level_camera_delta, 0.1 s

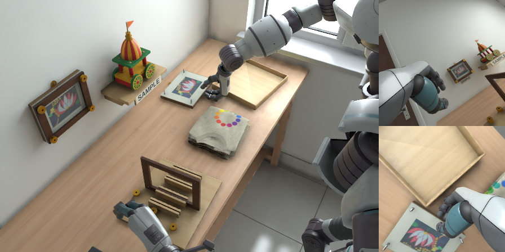R 64 1075 1318, -74 57 35, 51 82 -26, 14, tips 21 41 153, 34 75 154, 9 75 152. L -171 865 517, -56 64 53, 46 77 -44, 24, tips 21 -35 153, 30 -80 155, 6 -80 155. Base. Camera 1112, -1 71 71, 100 1 0

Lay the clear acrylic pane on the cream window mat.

R499494500494501489504t500500500i500502501m502506502 L499500501500500500499t500500500m500500500 B500500500
